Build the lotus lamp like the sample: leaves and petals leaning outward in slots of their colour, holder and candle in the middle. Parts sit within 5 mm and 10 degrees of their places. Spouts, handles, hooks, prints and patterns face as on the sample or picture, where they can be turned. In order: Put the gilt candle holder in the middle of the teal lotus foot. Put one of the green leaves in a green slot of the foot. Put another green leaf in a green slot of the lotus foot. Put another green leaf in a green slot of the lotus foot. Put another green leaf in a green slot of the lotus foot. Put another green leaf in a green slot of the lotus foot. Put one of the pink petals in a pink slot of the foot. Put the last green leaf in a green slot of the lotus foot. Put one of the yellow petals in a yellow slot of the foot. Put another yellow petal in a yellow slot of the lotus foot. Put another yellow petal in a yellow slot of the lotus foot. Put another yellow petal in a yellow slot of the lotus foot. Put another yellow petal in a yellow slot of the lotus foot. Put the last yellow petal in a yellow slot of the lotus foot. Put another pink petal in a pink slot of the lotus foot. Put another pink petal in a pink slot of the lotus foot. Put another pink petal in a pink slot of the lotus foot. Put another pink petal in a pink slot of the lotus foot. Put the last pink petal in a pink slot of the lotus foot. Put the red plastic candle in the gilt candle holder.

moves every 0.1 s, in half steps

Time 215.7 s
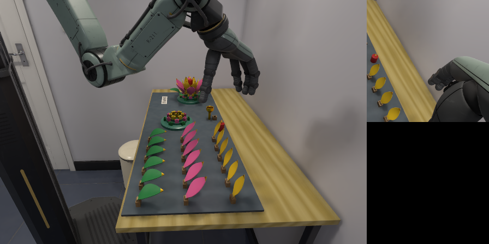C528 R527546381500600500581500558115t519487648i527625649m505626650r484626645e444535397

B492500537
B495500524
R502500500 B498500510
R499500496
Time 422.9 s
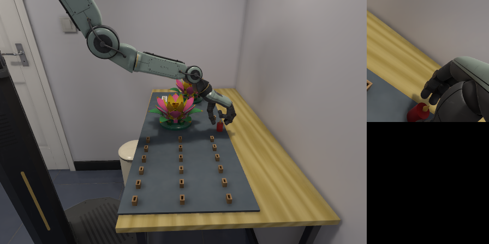C528 R543613461507600500600494504039t519527649i531585650m509585650r487549580e433523435

R498528500
R500514502
hold
R500498500
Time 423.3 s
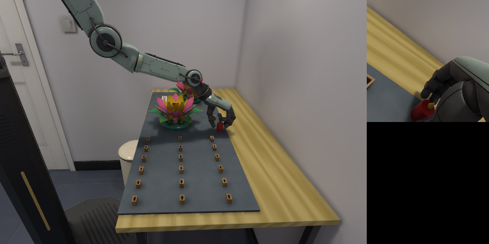C528 R543615461507600500600493504039t519527649i531585650m509585650r487549580e435522435

hold
Rt500503500i500497500m500498500
Rt500506500i500494500m500494500
Rt500506500i500494500
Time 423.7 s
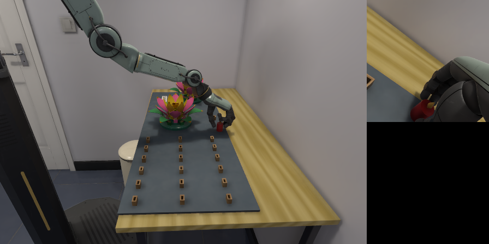C528 R543615461507600500600493504031t519531649i531581650m509581650r487549580e434522435

Rt500505500i500494500m500494500
Rt500505500i500494500m500494500
Rt500505500i500494500m500494500
Rt500502499i500498499m499499499
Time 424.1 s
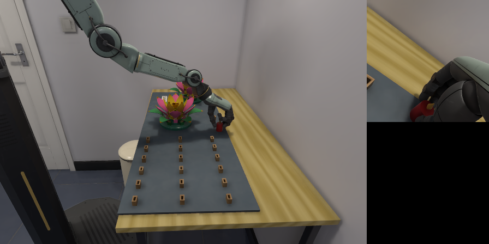C528 R543615461507600500600493504023t519533649i531576651m509576651r487549580e434522435

Rt501506498i499498499m499498498r500500498
R498498500t501509497i499497498m499497498r500500496
R498482500m500497499
R495464503i499495499m500496499r500500496
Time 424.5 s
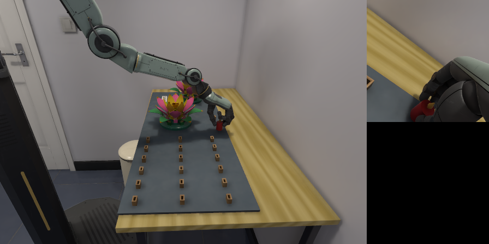C528 R542613461507600500600493504022t520535648i531577650m508576650r487549576e433522435

R484444509502506498500t500507499r500500497
R472432517502510498500r500500497
R458428524500514500500r500501497
R447424532500520500500
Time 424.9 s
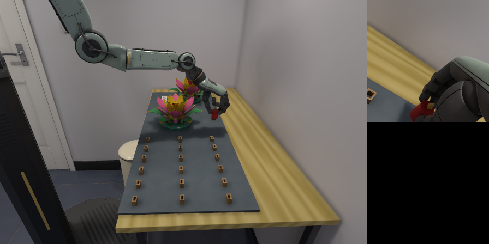C528 R535598465508600500600492495022t519534649i531576650m508575650r487549572e422526434

R438426534500522500500t501508498m500497499r500501497
R436428534500522500500
R430434533502522500500r500501497
R424440532502524500500
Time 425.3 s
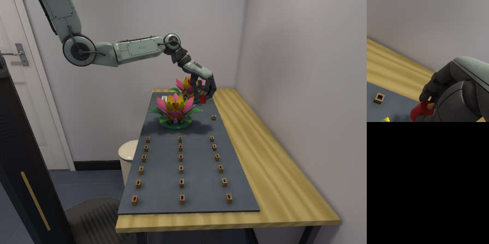C528 R520582473509600500597491478022t519534649i531576650m508575650r487551569e411529433

R416452530500524502500
R409462526500524502500
R407486524499522504500
R412510523497520504500
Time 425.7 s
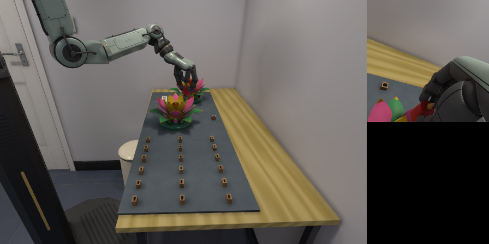C528 R501576478508600498592492461022t519534649i531576650m508575650r487551568e402530431

R427528520497516504500
R446538516499512504500
R467540510499508504500
R485534505
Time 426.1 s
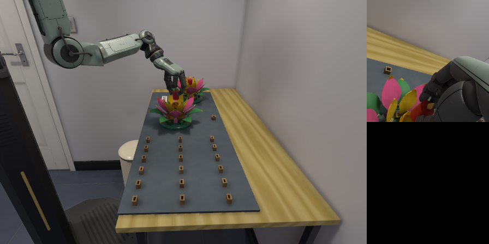C528 R490584481507600497588492454022t519534649i531576650m508575650r487551568e399530429

R494520501
R498506500
hold
hold
R500510502
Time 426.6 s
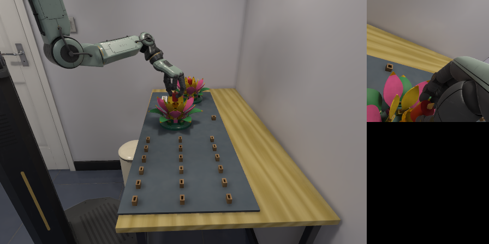C528 R490585481506600497588493454022t519534649i531576650m508575650r487551568e399530429

R502520502
R502520502500500498500
R500514500
R498512500
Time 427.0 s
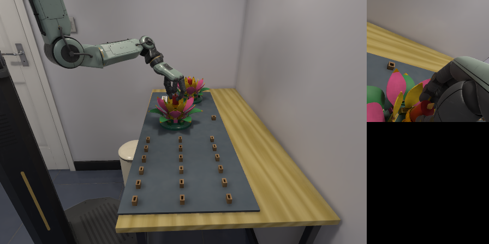C528 R490589481507600497588492454022t519534649i531576650m508575650r487551568e399530429

R500512500
R500510500t500508498r500501499
R500506498
hold
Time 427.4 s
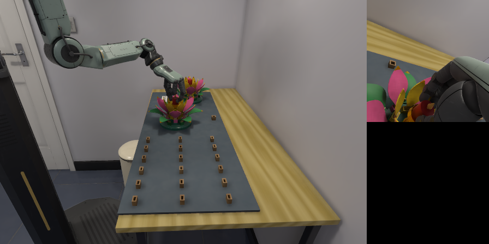C528 R490592481507600497588492454022t519534649i531576650m508575650r487552567e399530429

R500502500
hold
hold
Rt500506499i500497499m500498499
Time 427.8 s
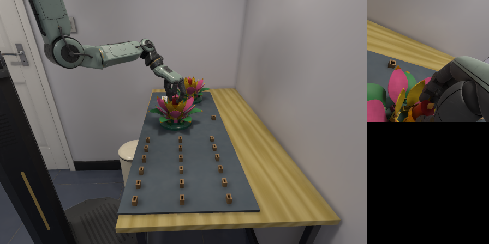C528 R490592481507600497588492454022t519534649i531576650m508576650r487552567e399530429

Rt500502500i500499500m500499500
Rt500499500i500501500m500501500
hold
Rt500499500i500501500m500501500
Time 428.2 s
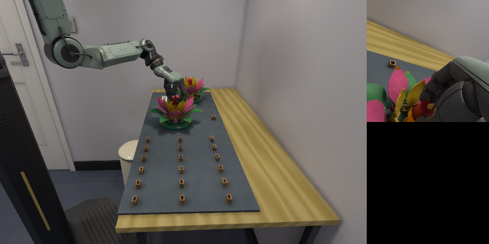C528 R490592481507600497588492454025t519533649i531577650m508577650r487552567e400530429

Ri500501500m500501500
Rt500497500i500503500m500503500
Rt501494500i500507500m500507500r500499504
Ri500507500m500507500r500498506
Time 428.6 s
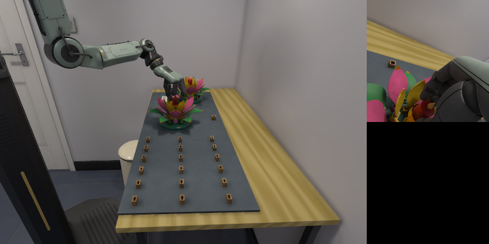C528 R490592481507600497588492454034t519529649i531582650m508582650r487551569e399530429

Rt501497500r500499506
Rr500499507
Rr500499506
Rr500499505
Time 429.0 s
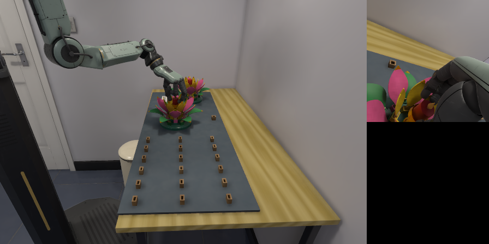C528 R490592481507600497588492454039t519527649i531585650m508585650r487549578e399530429

hold
hold
R498482500
R492464500
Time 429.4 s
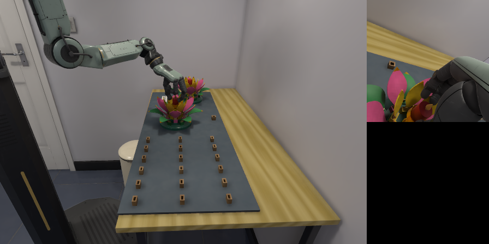C528 R490589481507600497588492454039t519527649i531585650m508585650r487549579e399530429

R478448506498502502500
R463436511494502501500
R448430516492500500500
R437430518491500502500
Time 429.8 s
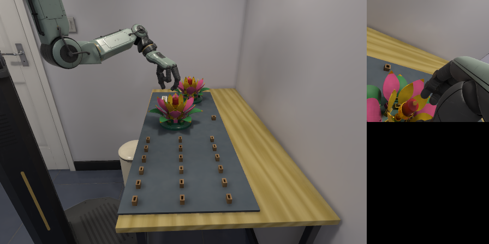C528 R480575483507599493588490454039t519527649i531585650m508585650r487549579e398530428

R440436516491502502500
R446446516491502502500
R456458514493500503500
R467470510495500503500
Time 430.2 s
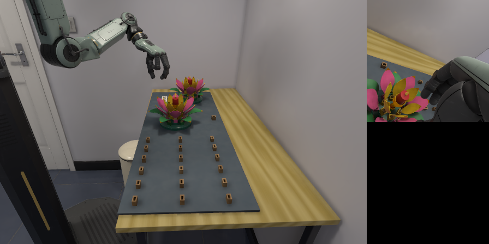C528 R469564486507599488588488454039t519527649i531585650m508585650r487549579e398530429

R483484505
R493494503
hold
hold
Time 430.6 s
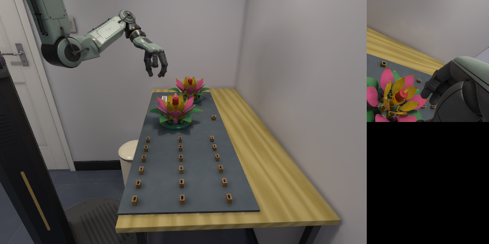C528 R468563487506599487588489453039t519527649i531585650m508585650r487549579e398530430

hold
hold
hold
hold
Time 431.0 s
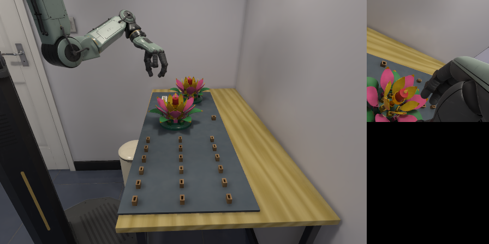C528 R468563487506599487588489453039t519527649i531585650m508585650r487549579e398530430

hold
hold
hold
hold
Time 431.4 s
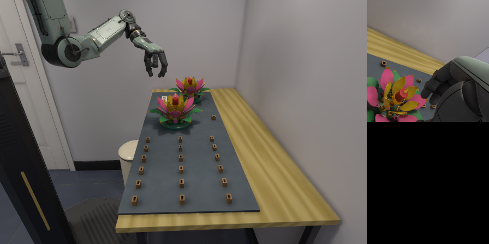C528 R468563487506599487588489453039t519527649i531585650m508585650r487549579e398530430

done
